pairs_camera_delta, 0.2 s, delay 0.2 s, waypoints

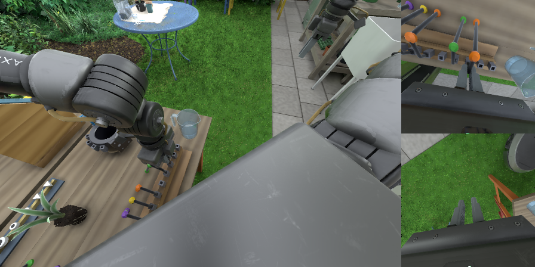R 429 -338 560, -12 48 87, -45 75 -48, 16. L -114 82 447, 4 55 84, 28 -81 52, 7. Base. Camera 552, 0 -54 -84

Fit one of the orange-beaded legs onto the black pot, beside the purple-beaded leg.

R: position x=+0 y=+0 z=+1 | L: position x=-10 y=-10 z=-3 rotation rx=+0.0 ry=+5.9 rz=+9.3 grip=-7 | base forward=+1 left=+0 turn_left=+0.0
